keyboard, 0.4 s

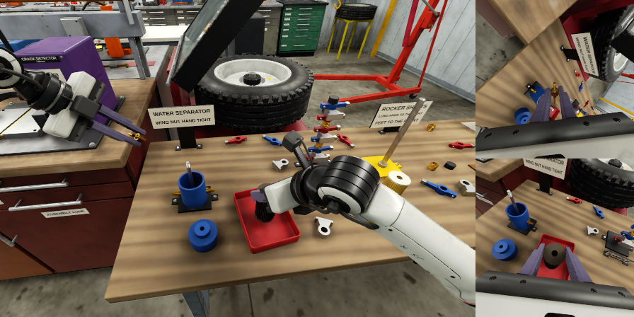R 71 408 342, -29 76 59, 90 0 44, 52. L -253 313 438, 45 80 41, 27 -55 79, 20. Base. Head 15 41. Camera 526, 0 66 75, 100 0 0

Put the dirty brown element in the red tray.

R> f24 x5 L> x20
